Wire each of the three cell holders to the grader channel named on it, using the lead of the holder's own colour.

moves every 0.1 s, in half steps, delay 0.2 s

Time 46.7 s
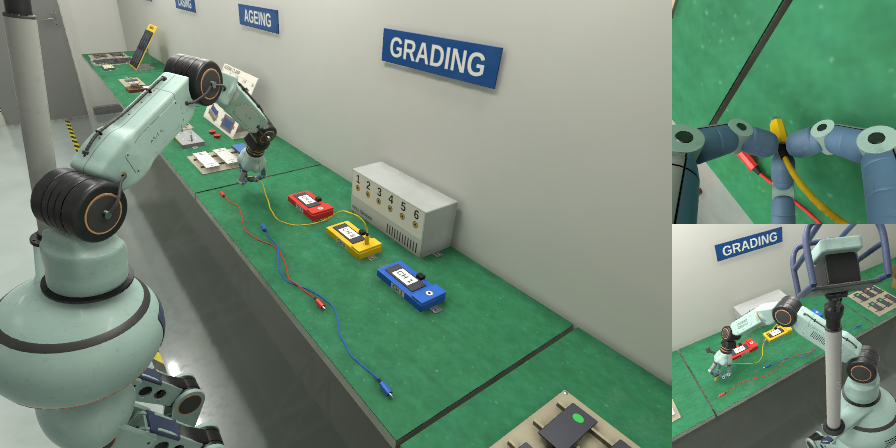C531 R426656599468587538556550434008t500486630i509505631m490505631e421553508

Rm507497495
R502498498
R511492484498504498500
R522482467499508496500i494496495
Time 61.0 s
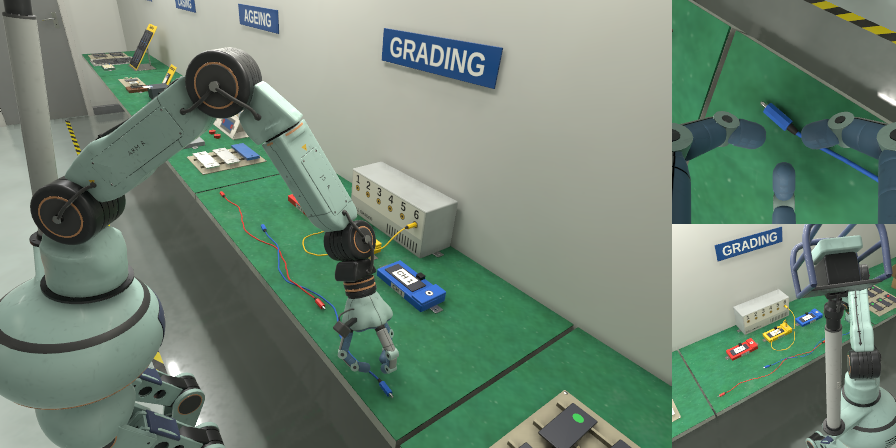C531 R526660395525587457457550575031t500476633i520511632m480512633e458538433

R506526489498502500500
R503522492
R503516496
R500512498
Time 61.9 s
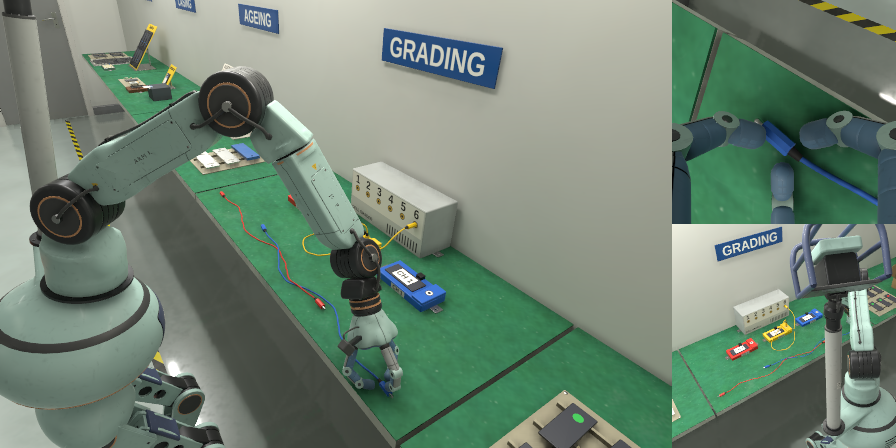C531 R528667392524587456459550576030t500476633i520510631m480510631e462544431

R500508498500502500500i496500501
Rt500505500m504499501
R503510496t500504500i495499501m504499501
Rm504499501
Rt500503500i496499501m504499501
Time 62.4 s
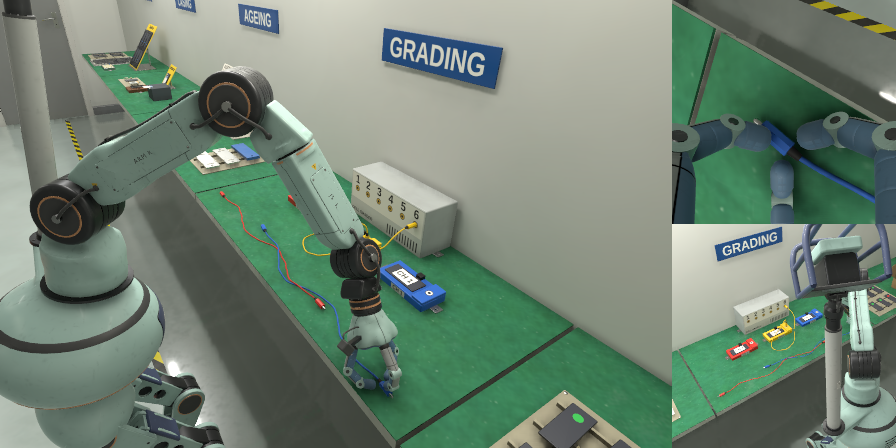C531 R528667392524587456460550577023t500481633i518508632m482509632e462544431

Rt500503500i495499500m504499500
Ri495499500m504498500
Rt500503501i495498500m504498500
Ri500501500m500501500
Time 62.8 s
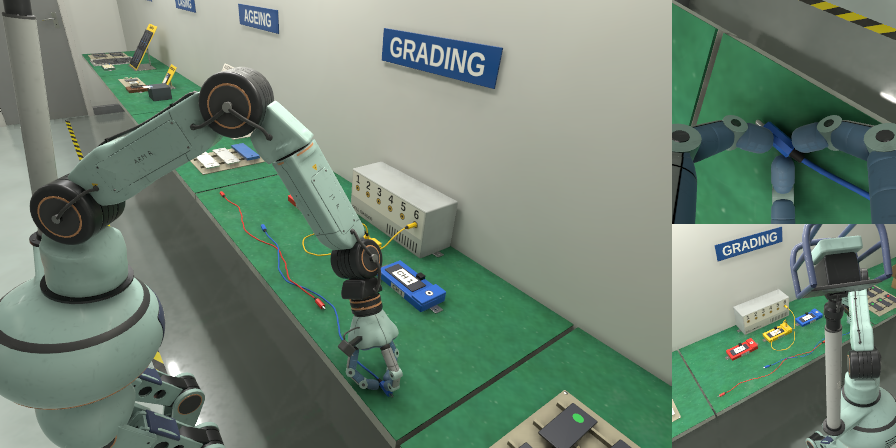C531 R529667392524587456460550577016t500482632i514507632m486507632e463545430

Rt500504501
hold
R498510500t500499500i498499499m502499499
Rt500501499i495497497m505497497
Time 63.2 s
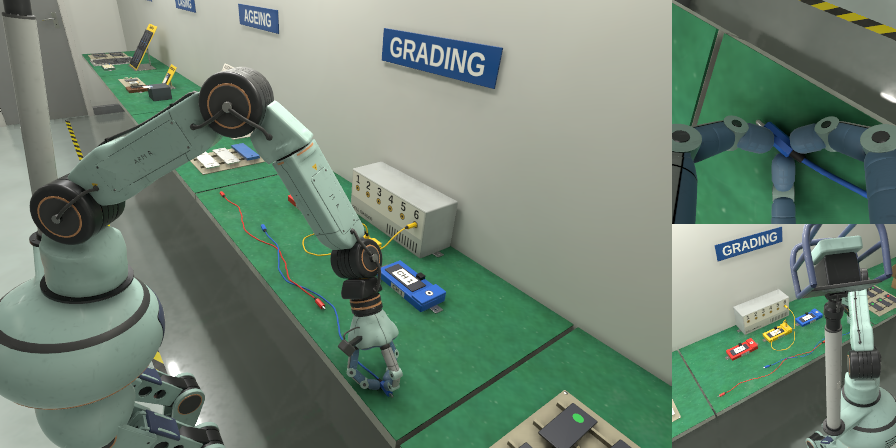C531 R529667392524586456460550577015t500483632i513507633m487507633e463545431

R498508500t500502499i494497497m506497497
R498500500
R498492500
R500482500
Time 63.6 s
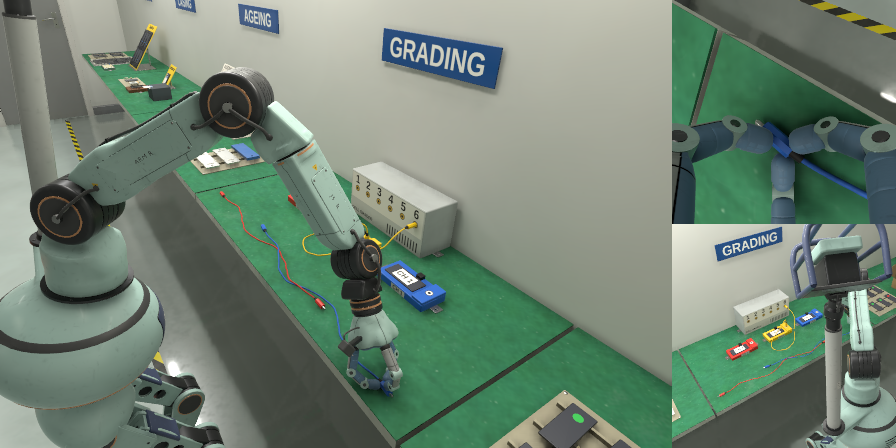C531 R529668392524586456460550577014t500482631i512506632m488506632e463545431

R500478502
R500484502
Rt500499500i496500498m503499498
hold
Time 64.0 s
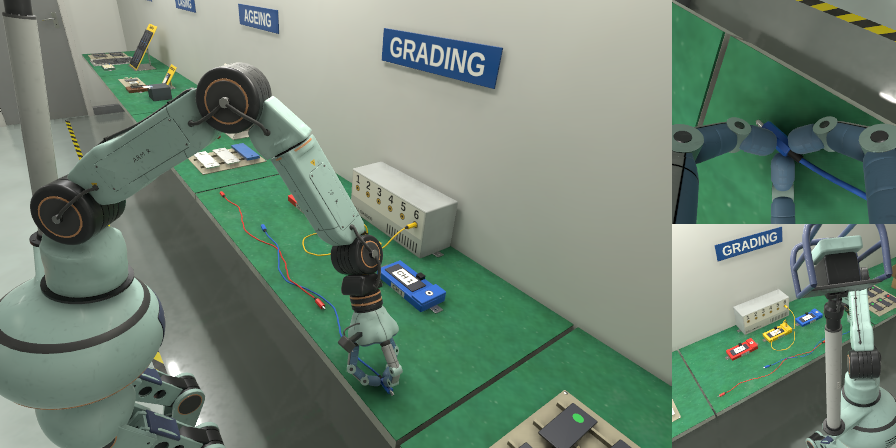C531 R528665392524587456460550577012t500485631i512505632m488506632e461543431

Rm503500499
Ri497500499
Ri496499498m503499498
R500494500t500501500m504499497
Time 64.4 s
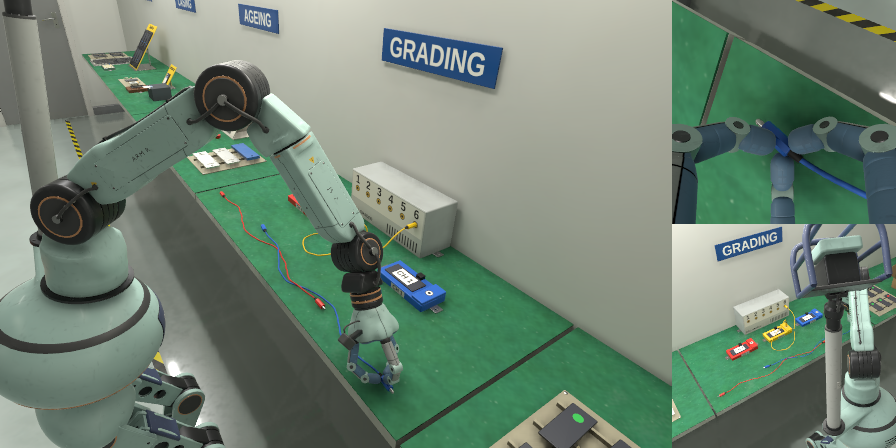C531 R528664392523587456460550577012t500484631i512506632m488506632e461542431

R498486502i495499497m505499497
R497480504
R497476506t500501500i495499497
R497472508
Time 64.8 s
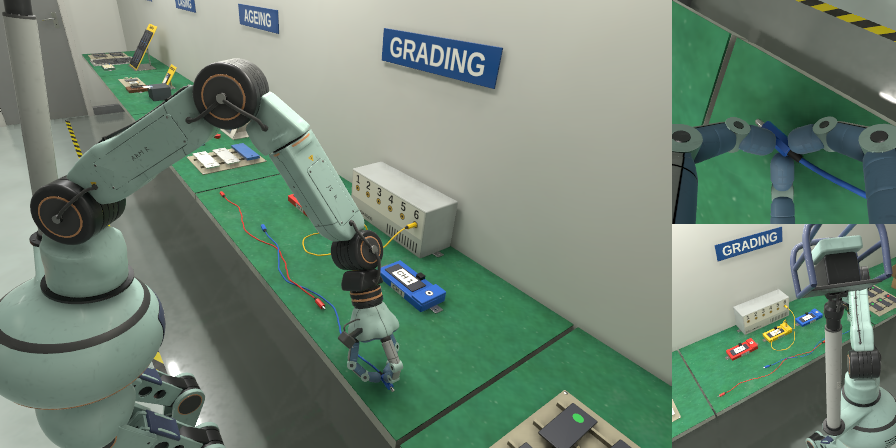C531 R528662392524587456460550577012t500485631i512505632m488505632e460541431

R497474508
R499484504
R500494502
hold
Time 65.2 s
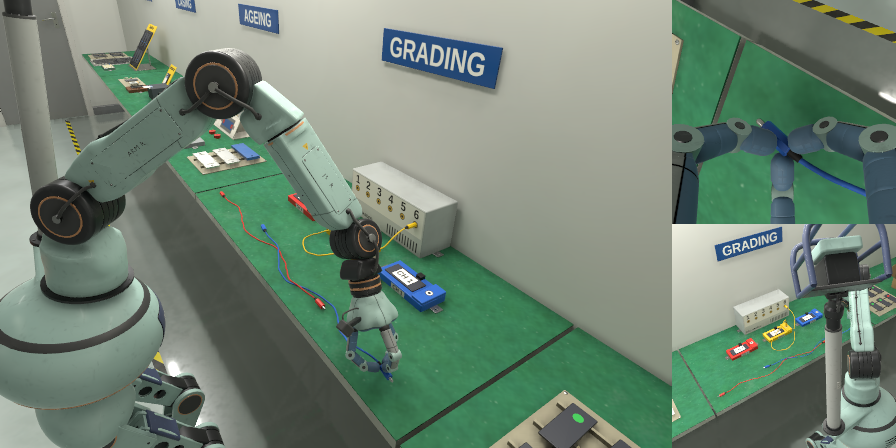C531 R527657394524587456460550577011t500485631i512505632m488506632e457537432

hold
R500492502t500501499i494498496m506498496
R497484504i493498496
R497482504
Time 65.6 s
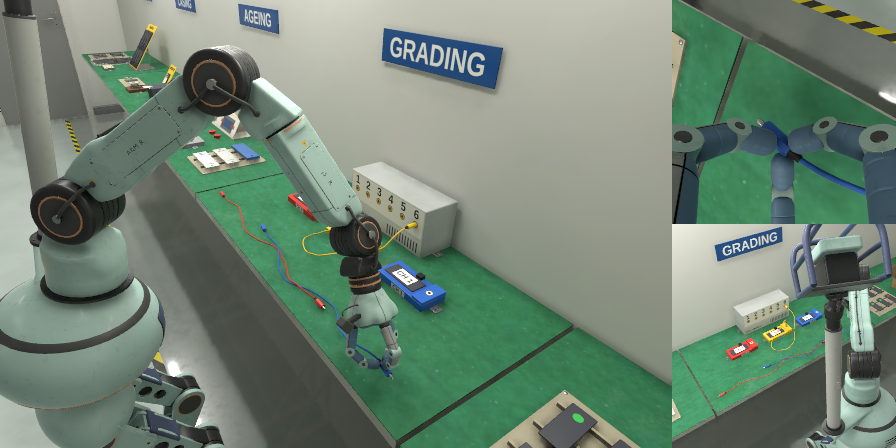C531 R527656394523587456460550577011t500485631i512505632m488506632e457537432

R497486504t500502499i494498496m506498496
R500492502t500504498i494497496m507497496
Ri493496495m507496495
R500500500
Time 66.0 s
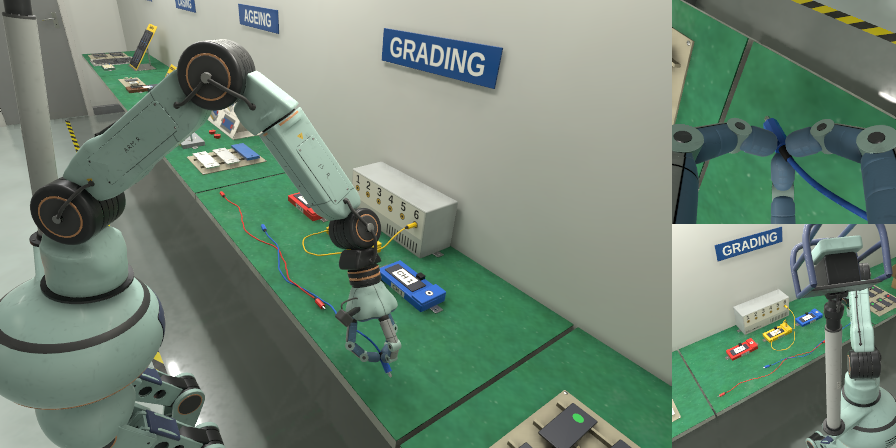C531 R527652395524587456460550577009t500485630i510505631m490505631e455534433

hold
hold
R506486511504504501500i495496496
R514468523508508501500i495497496m506496496
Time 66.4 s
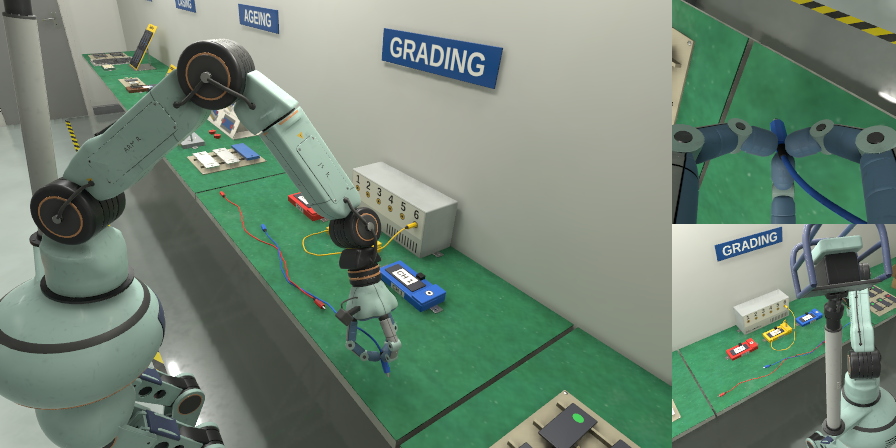C531 R527652395523587456460550577008t500486631i509505631m490505631e455534433

R524450537514512500500t500503498i496497497m505497496
R530440550520518502500
R538438562528524503500
R544446571534528504500m505496496
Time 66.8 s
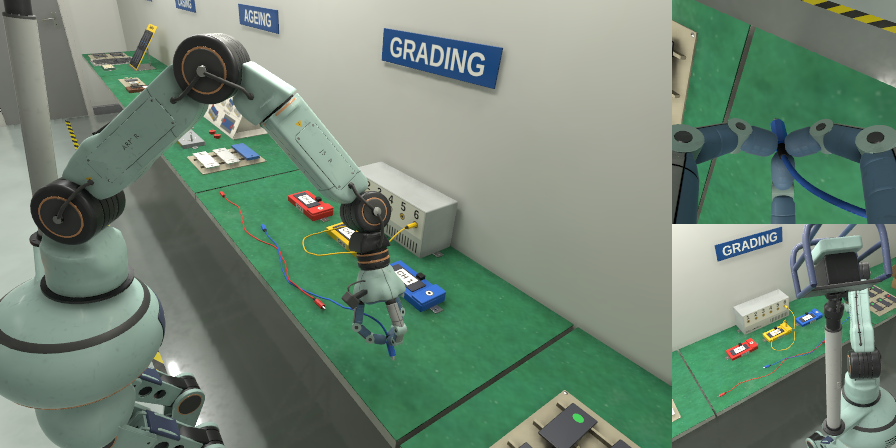C531 R530645401520590461465544583008t500486631i510504631m490505631e453532434

R547462577536530504500t500504498i494496496m506496496
R550476582538532503500t500505497i493496495m507495495
R552488584540534503500i494496495
R552498584540534503500
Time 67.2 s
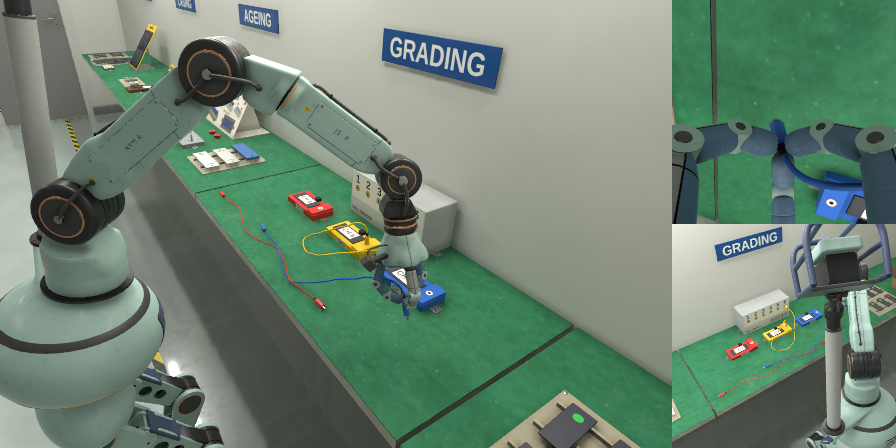C531 R539634417511597481483521596008t500486631i510504631m490505631e454534435

R550506584538534503500
R552512584538534503500
R550520582536530502500t500506498i490496494m509495494
R547530579532526502500
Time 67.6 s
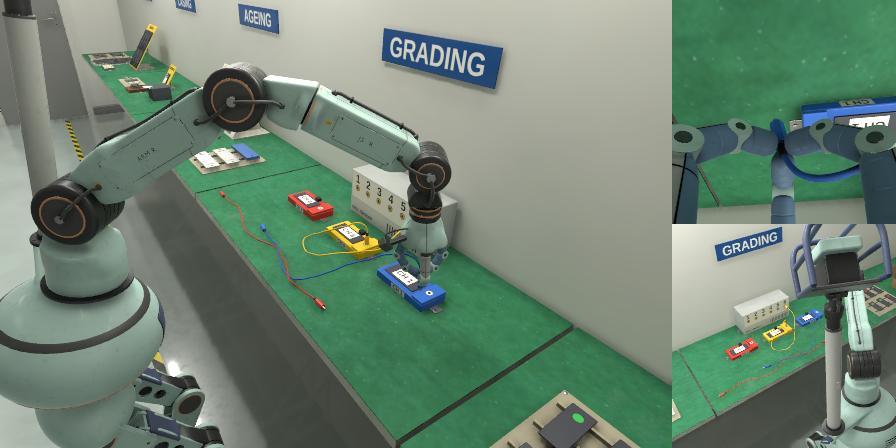C531 R550634437507599507508492599008t500486631i510504631m490505631e462544436

R537542565526522503500
R528554550520518502500
R516554523512510500500t500507496i490495493m511495493
R507546507
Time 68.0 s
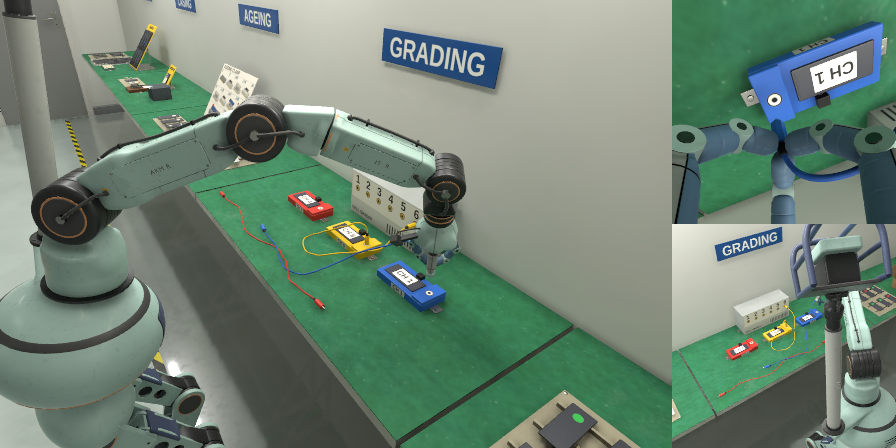C531 R559640453508596527525472593007t500486632i509505632m490505632e469558437

R500524500
R498510500
hold
hold
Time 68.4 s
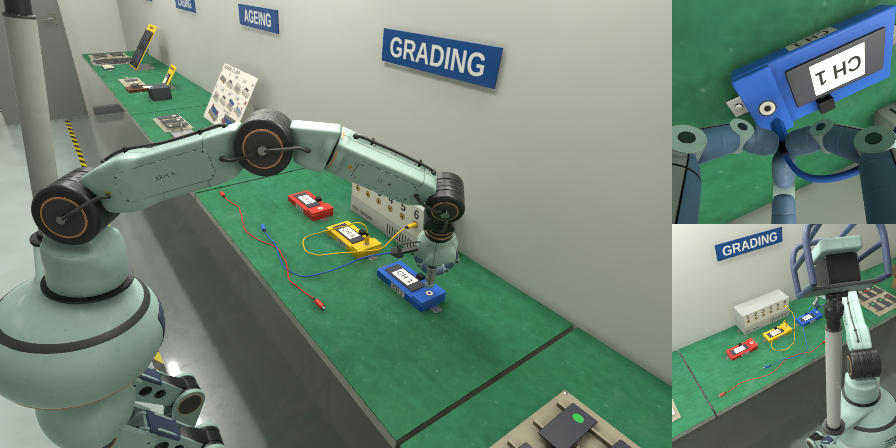C531 R560648456509595530528469591007t500487632i509505633m490505633e472564437

R502504500493502503500
R504506501484502507500
R504508501482500509500
R502510500484500509500
